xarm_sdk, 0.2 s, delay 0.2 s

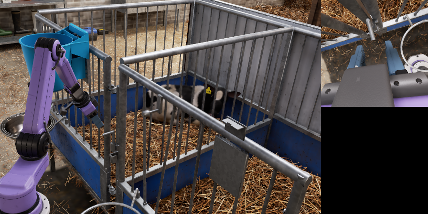R 432 343 977, 50 1 -87, -11 -99 -8, 42. Camera -174 -820 1725, 56 69 -46, 80 -60 7
arm.set_servo_cartesian([432.3, 343.3, 976.7, -175.0, -29.3, -8.8])
arm.set_gripper_position(380)

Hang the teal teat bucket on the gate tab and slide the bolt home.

arm.set_servo_cartesian([443.1, 348.5, 947.0, -180.0, -30.0, -0.2])
